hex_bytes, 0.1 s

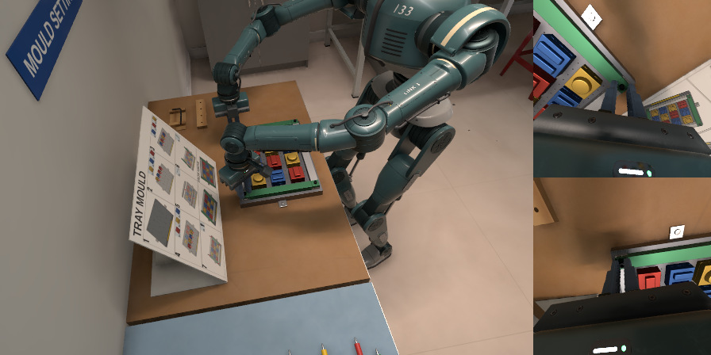R -156 780 894, 0 100 0, 97 0 23, 9. L -111 780 617, 0 100 0, -70 0 -71, 18. Base. Camera 832, -5 76 65, 100 6 0

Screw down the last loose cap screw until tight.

8008008007FF80287AFEE7F78007FF7FE802774D6E800800800
